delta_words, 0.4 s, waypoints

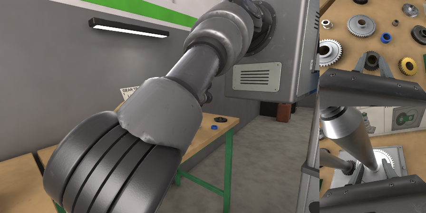R 106 301 926, -58 71 41, 58 0 82, 53. L -128 331 528, -53 71 46, 66 0 76, 36. Base. Camera 358, -1 22 98, 100 6 0

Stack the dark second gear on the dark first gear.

R right 46 up 15 away 9 tipaway 0 L left 1 up 47 tipaway 0 close 36 B500500500
